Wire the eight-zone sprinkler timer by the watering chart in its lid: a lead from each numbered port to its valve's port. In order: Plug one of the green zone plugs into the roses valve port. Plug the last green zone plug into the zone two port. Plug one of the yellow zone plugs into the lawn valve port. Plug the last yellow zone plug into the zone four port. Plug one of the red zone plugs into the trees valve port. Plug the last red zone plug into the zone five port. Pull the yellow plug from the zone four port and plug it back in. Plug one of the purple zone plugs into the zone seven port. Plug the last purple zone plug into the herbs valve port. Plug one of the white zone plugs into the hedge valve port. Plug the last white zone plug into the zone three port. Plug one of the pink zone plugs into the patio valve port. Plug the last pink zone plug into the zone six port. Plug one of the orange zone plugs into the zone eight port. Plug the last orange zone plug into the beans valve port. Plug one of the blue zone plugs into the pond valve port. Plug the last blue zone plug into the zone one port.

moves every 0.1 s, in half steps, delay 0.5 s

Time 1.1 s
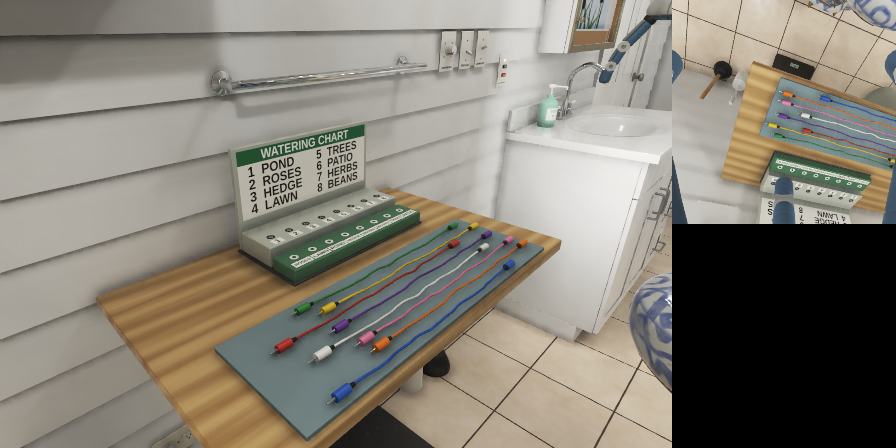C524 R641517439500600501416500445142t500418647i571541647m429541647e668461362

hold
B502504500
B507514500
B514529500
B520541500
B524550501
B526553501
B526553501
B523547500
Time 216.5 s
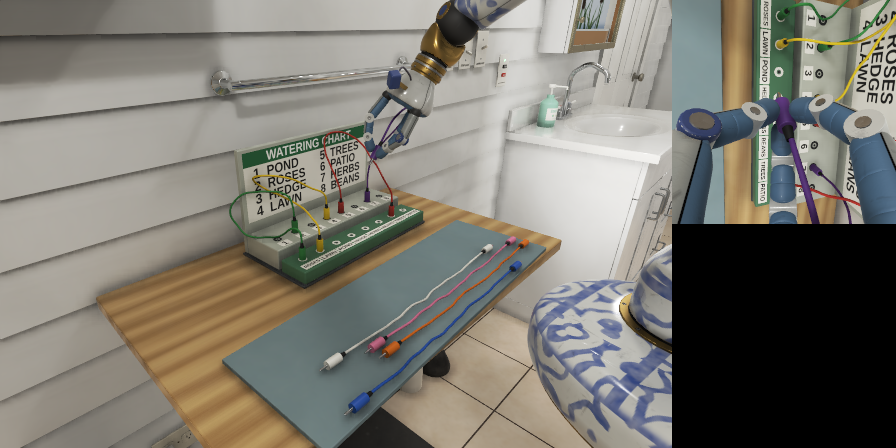C524 R522547447450586496463483591009t500488646i511506646m489505646e598467386

R486574533520486486500
R495600513509494492500
R501612503
R501612498
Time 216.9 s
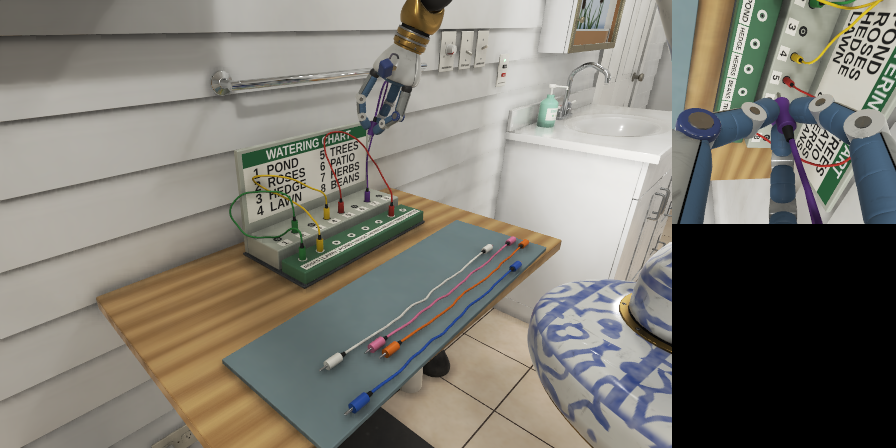C524 R520538458465593514444468576009t500488646i511506646m489505646e593469387

R501608498
R501600498
R503588499
R503570499
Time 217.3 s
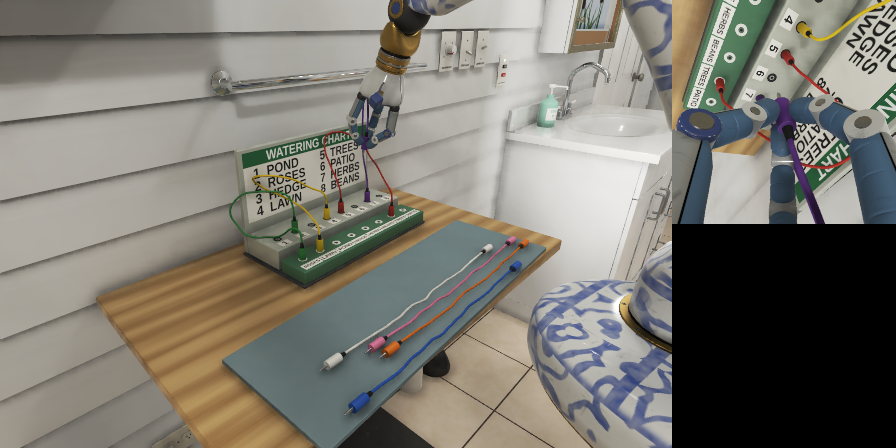C524 R518551466474594524432465565009t500488646i511506646m489505646e586473392

R502542501
Rt500507497i489494494m511496495
Rt500505497i491495495m509497496
hold
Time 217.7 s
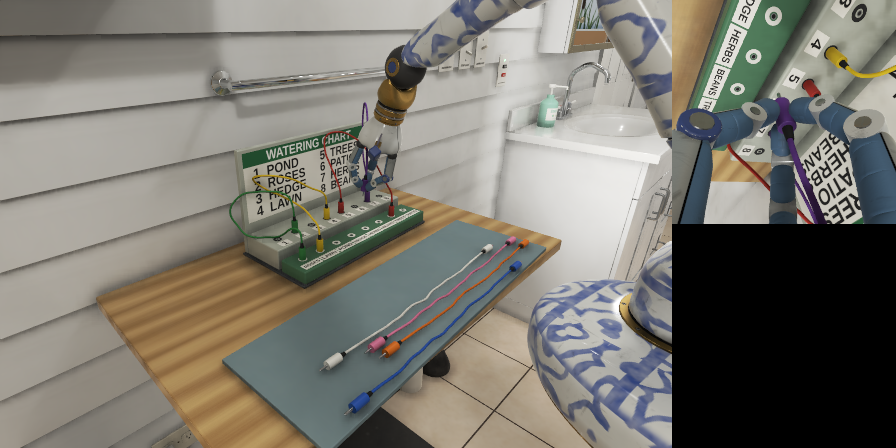C524 R517574466474594524432465564009t500488646i511506646m489505646e581478396

R500500500t500506497
R500506500499500496500
R500514500499500489500
R499518502500500487500
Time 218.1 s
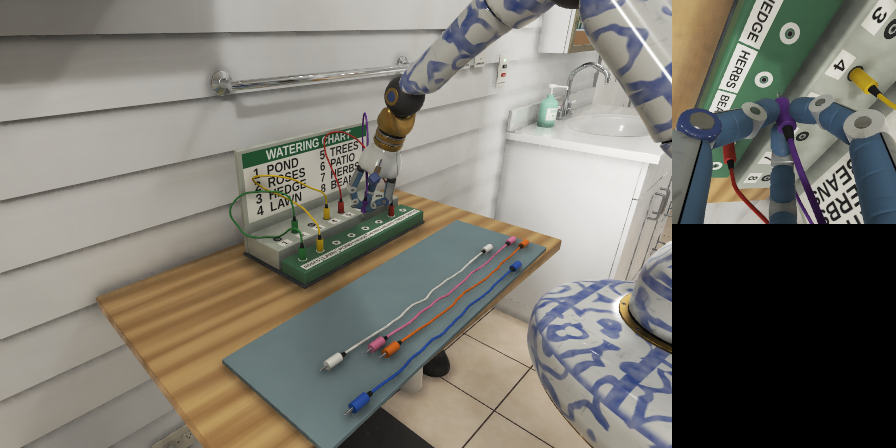C524 R518584466474594524432465565009t500488646i511506646m489505646e579481399

R501520503500500487500e470516496
R501518503500500487500
R499518502499500489500
R501516503498500493500
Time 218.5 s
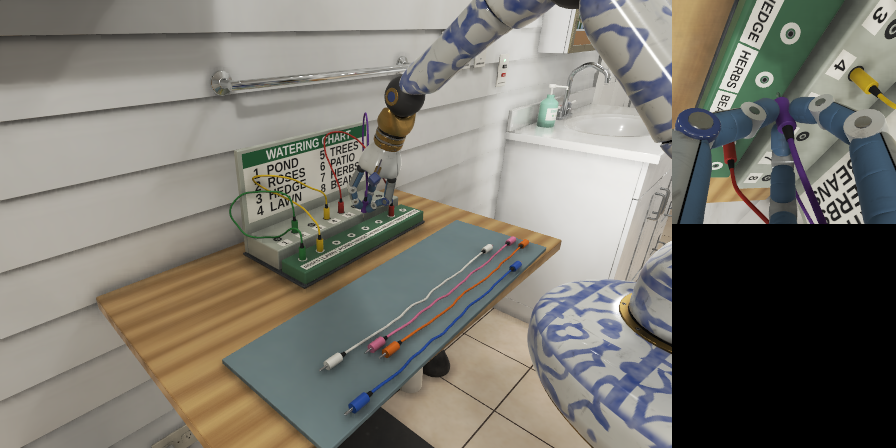C524 R518584466475594524432465565010t500487646i511506646m489505646e578481400

R502514501
R500512500
R500510500
R500506500
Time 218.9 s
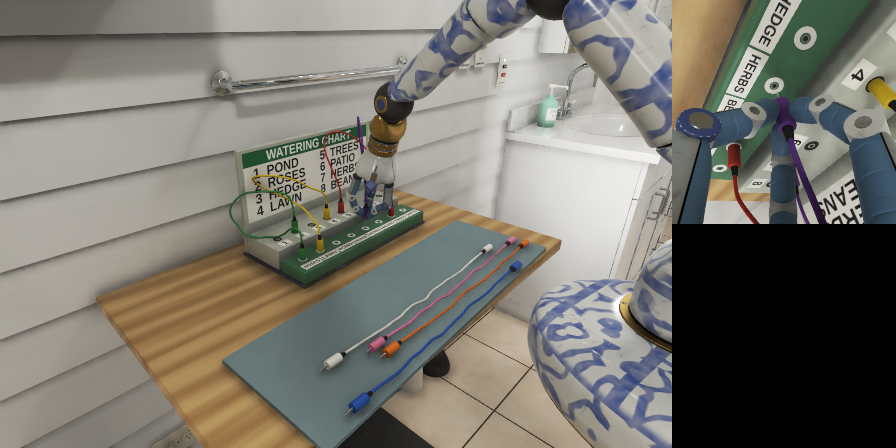C524 R518588467484596524429472564010t500487646i511506646m489505646e572484399

hold
Ri489494494m510495494
Rt500507496i488493493m511494493
Rt500511494i484491490m515492490
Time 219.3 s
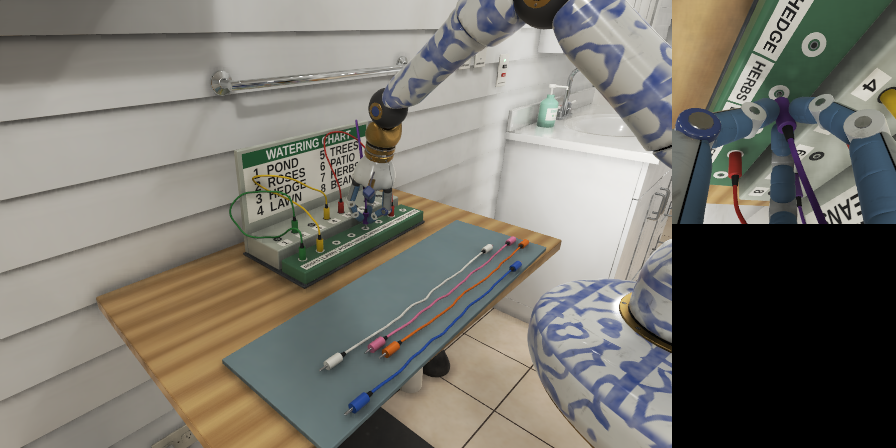C524 R518592467487596523428474565010t500487646i511506646m489505646e570487400

R500510500t500518489i475486482m524487483
R500516500t500521488i472484479m527486480
R500520500i472484479m527486480
R500522500
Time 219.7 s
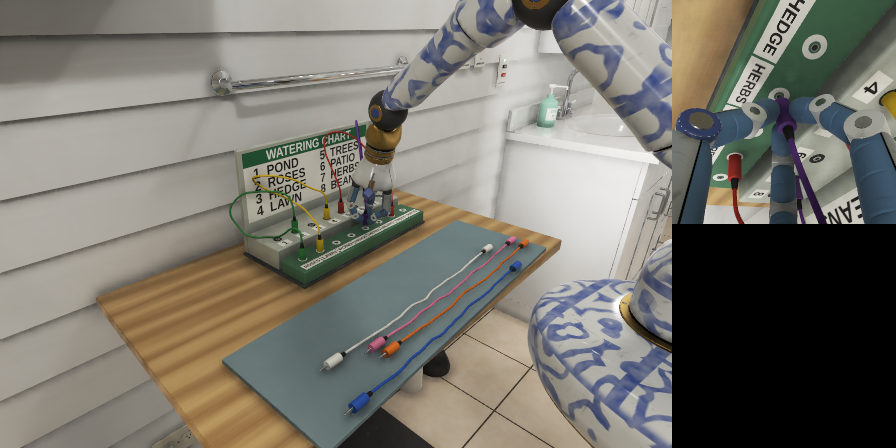C524 R518592467487596524428474565009t500488646i511507646m489505646e570487400

R500526500i473483478
R500526500m527485479
R500524500
hold
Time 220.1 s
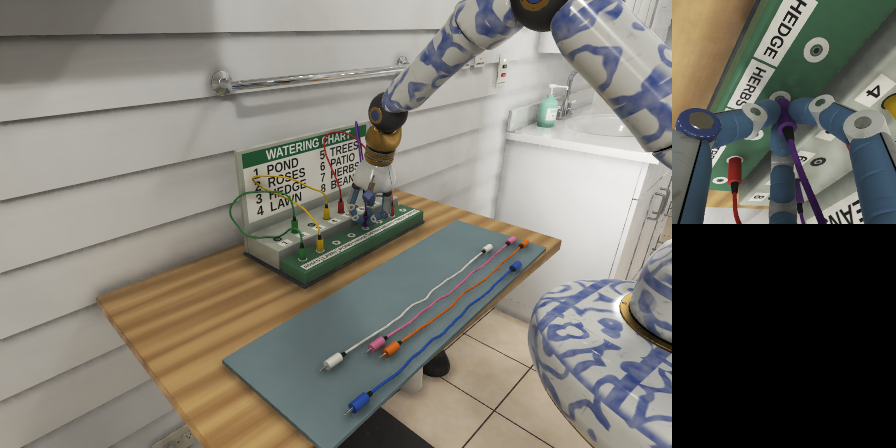C524 R518593467487596524428474565008t500489645i511506645m489505645e570487400

hold
R500510500
R500498500t500515492i479487486m521489486
R500496500t500505497i492495496m508496496
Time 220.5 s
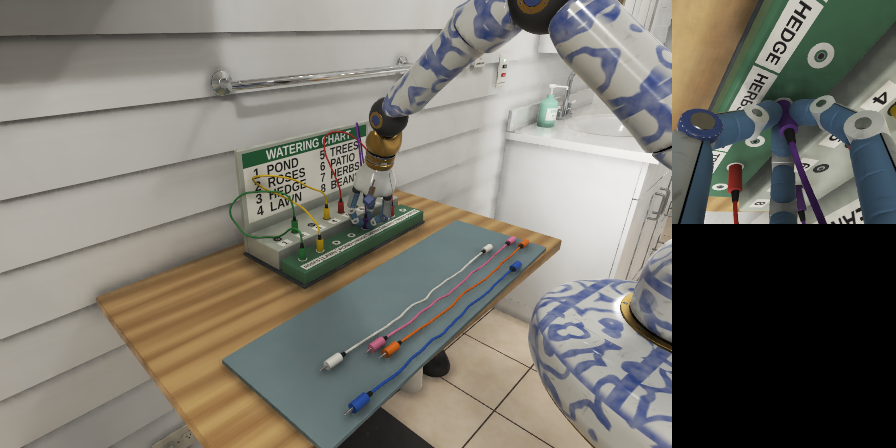C524 R518595467486596524428474565007t500490644i510507645m489505645e569488401

R500496500t500500499i500501500m500501500
Rt500499500i500501500m499501500
Rt500499499i501501499
Rt500498499i501501499m499501499
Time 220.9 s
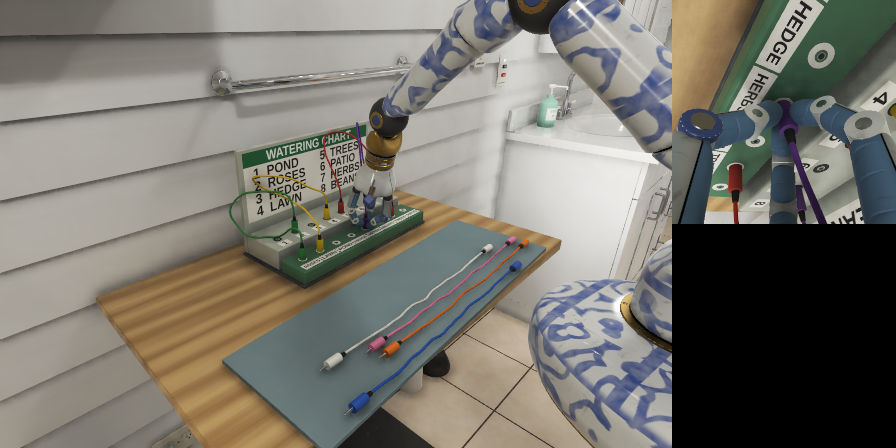C524 R518595467487596524428474565007t500490644i510507645m489505645e569488401

Rt500494500i505502500m496503500
Rt500492501i507503500m493505500
Rt500493502i506502501m494504501
R500496500t500495502
R500480500t500492501i507503501m494504501
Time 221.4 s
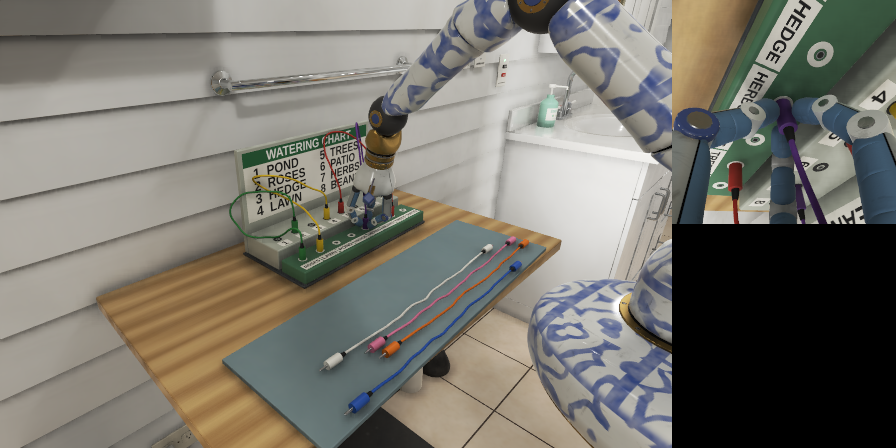C524 R518594467487596523428475565012t500487645i512509646m487506646e569488401

R500460500t500491501i508504501m493505501
R501450498t500492500i507504500
R504446495t500499500i501501500m499501500
R511442487
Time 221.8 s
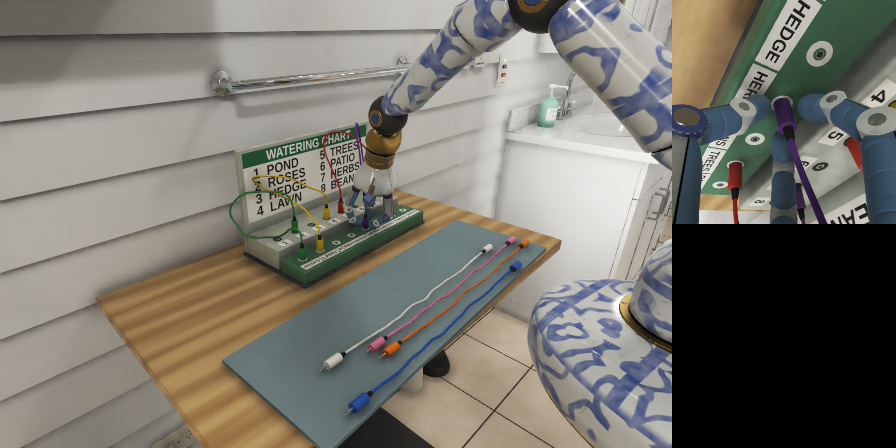C524 R518594467487596523428474565026t500480645i518511646m481510646e569488401

R521436475
R528434467
R530436462
R531436460
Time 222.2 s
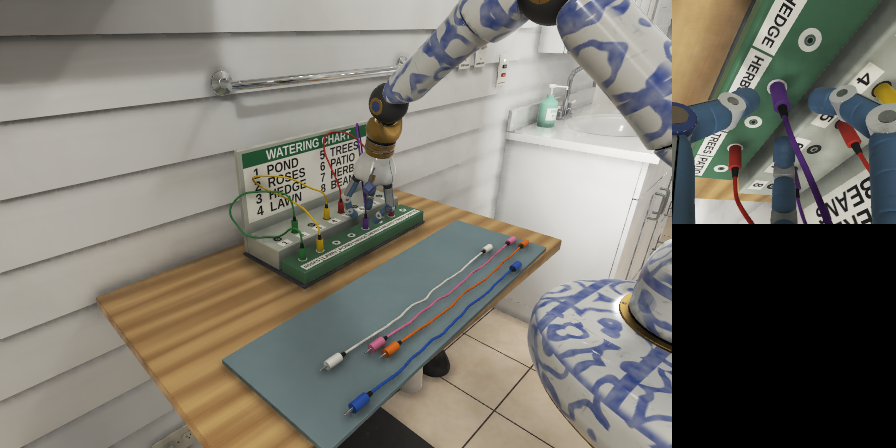C524 R518587467487596524428474565042t500471647i525515647m475515647e572485399

R530440462
R521462475
R507486492
hold
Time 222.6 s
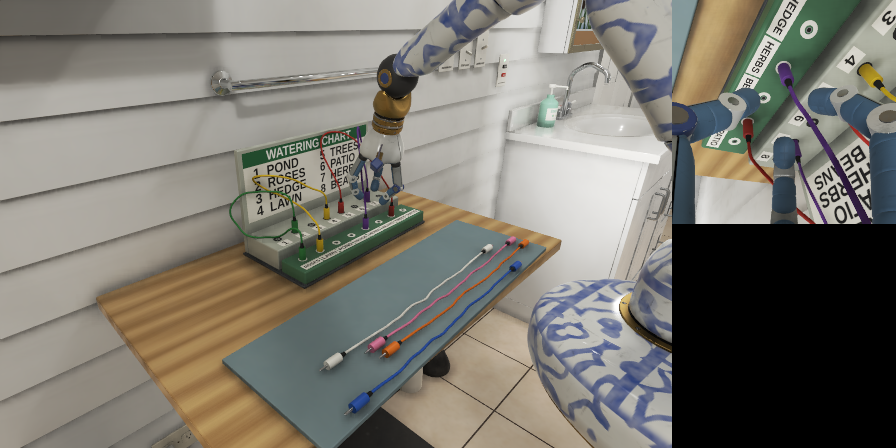C524 R522575462486596524428474565040t500472647i524514647m476514647e578477393

hold
R526510492505482485500t500503500i498498500m503498500
R550520483510462472500t500505500i496497500m507495500
R560524478512452466500t500505500i496497500m504497500
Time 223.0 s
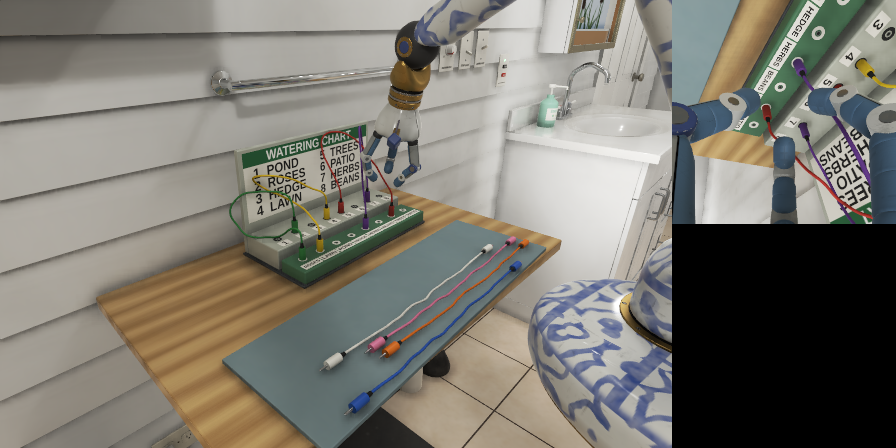C524 R528563455486596524428474565040t500472647i524514647m476514647e586470385

R558526478510452465500t500505500i496497500m505497500
R558526478506454464500t500505500i495498500m504498500
R560526478504454463500t500502500i498499500m502499500
R560526478502454463500t500504499i494497498m506497498
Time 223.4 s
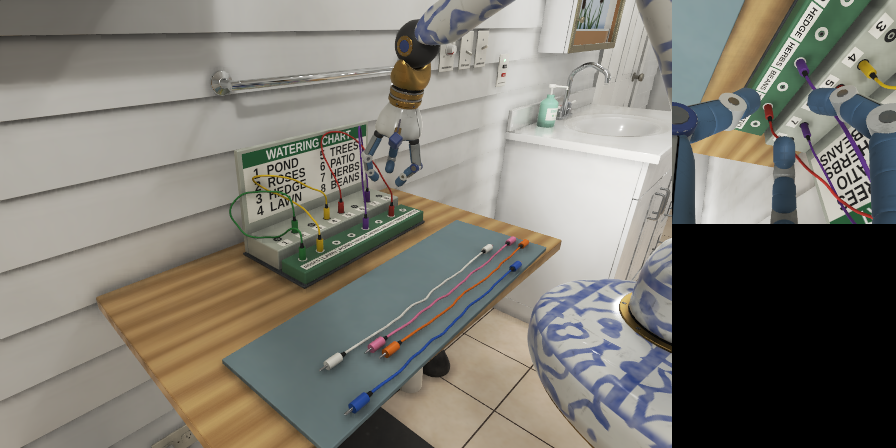C524 R530564455489596524425476561039t500473647i524514647m476514647e586470384

R560526478500454462500t500502500i498499500m501499500
R560526478498454461500t500504499i495497498m506497498
R560526478498456461500t500500501i500500501m499501501
R560526478496456461500
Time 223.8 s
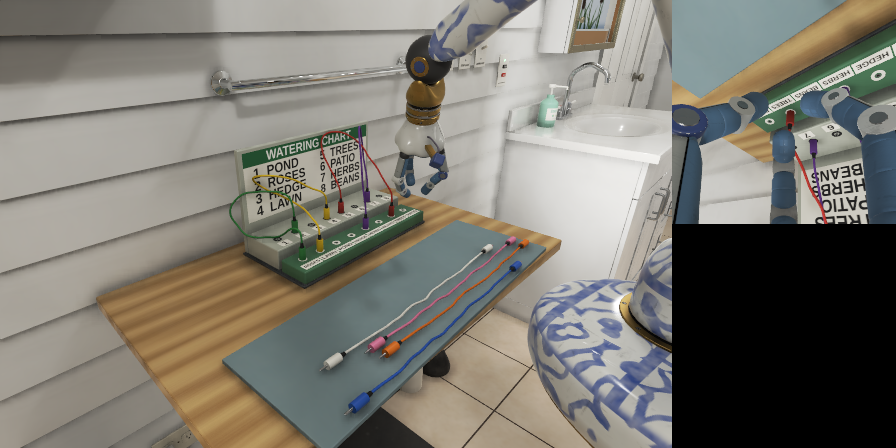C524 R542569450504595530405494530026t500479647i519511647m482510647e589468381

R558526480495458458500
R553530480491458457500
R546534482489460458500
R534546488489460458500
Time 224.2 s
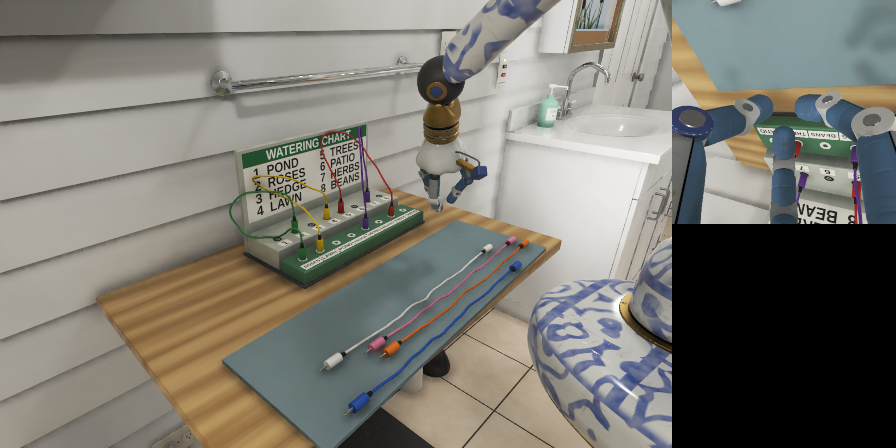C524 R555575446518592534402520497018t500483646i515509646m485508646e590467379

R517552493488464462500
R506538496491476476500
R503514499497492490500
R503500499
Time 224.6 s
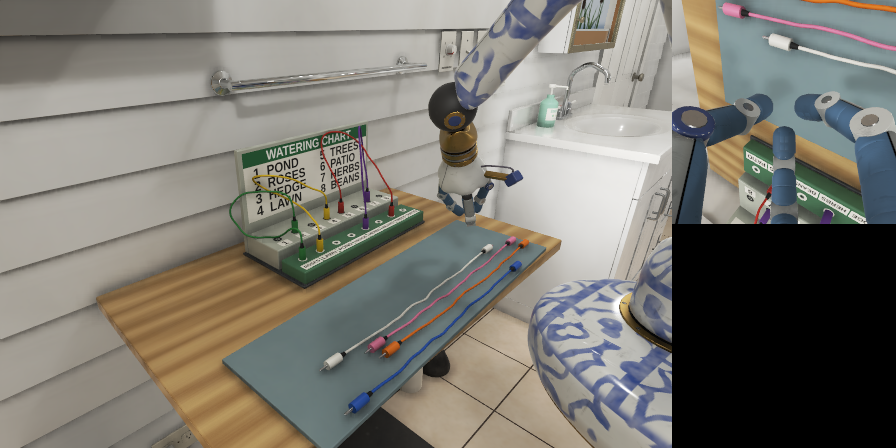C524 R568580442533586539418547467020t500482647i515509647m485509647e588468379

hold
R501502504498500499500t500502499i499499499m501499499
R511514523487498487500i499499500m501499500e480520521
R522526541475496475500t500501500
